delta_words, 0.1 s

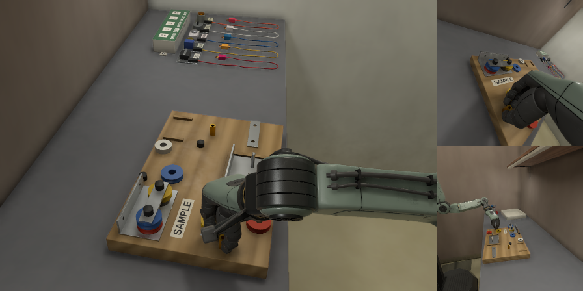R 26 570 457, 0 100 0, -41 0 91, 14, tips 20 39 149, 31 71 150, 8 73 150, -13 48 80. Base. Camera 633, 2 62 78, 100 -3 0

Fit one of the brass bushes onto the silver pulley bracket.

R down 2 tipaway 0 close 6t500504500i500497500m500496500r500500500 B500500500
